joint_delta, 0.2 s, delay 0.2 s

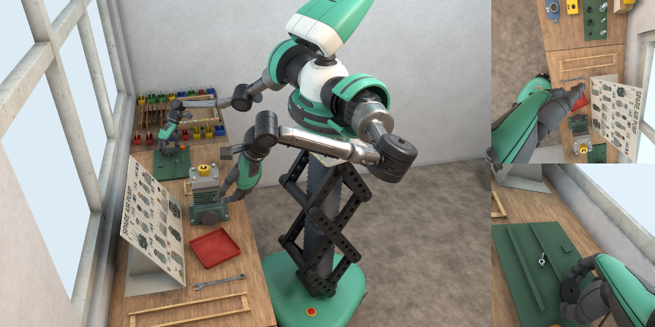R joints 28 37 21 41 56 -72 -66, 461 -548 28, -6 12 -99, 94 34 -1, 41, tips 16 19 124, 24 74 125, 6 74 125, -10 40 65, -22 39 59. L joints 95 71 -71 90 -69 91 -49, 501 302 450, 32 -85 -41, 8 -41 91, 10, tips 69 -88 87, 29 -109 120, 5 -116 127, -18 -110 121, -41 -93 104. Torso joints 380. Base. Camera 769 1110 1057, -32 -77 -56, -91 40 -4

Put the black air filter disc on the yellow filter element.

R498501499508498495507483t500511498i499495499m500492498r500500495l501500496 L500500500500500500500499t499501500i500500500m500500500r500500500l500500500
